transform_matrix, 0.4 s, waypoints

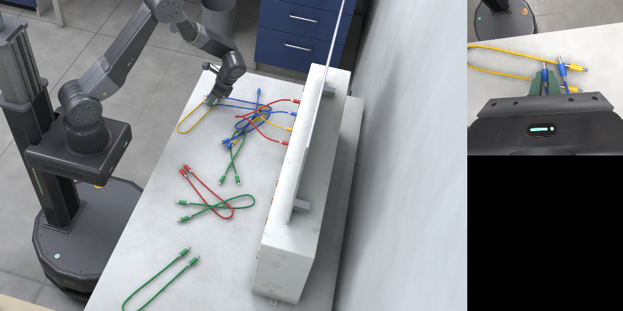R 411 339 822, -37 1 -93, 3 100 0, 12. Base. Camera 805 -1040 2190, -13 64 -76, 96 27 6
matrix: -0.927 0.027 -0.373 0.411 0.027 1.000 0.007 0.339 0.373 -0.004 -0.928 0.822; gripper: 0.012
base: 0.000 0.000 0.000

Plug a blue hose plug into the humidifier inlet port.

matrix: -0.822 0.452 -0.347 0.422 0.416 0.892 0.176 0.325 0.389 0.000 -0.921 0.918; gripper: 0.000
